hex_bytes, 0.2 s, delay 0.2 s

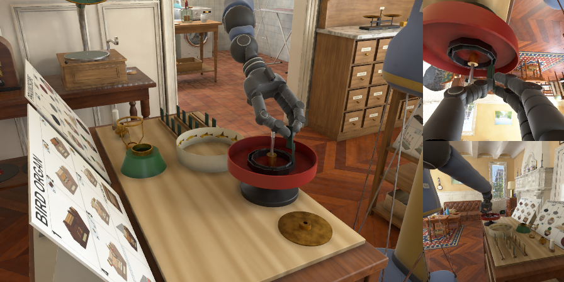R 182 330 782, 36 59 -72, 90 -2 43, 0, tips 0 -10 176, 15 10 177, -15 10 177. Camera 493, 0 42 91, 100 0 0

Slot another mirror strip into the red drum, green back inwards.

7FA8018077FF8007FFFFE800800800800800800800800800
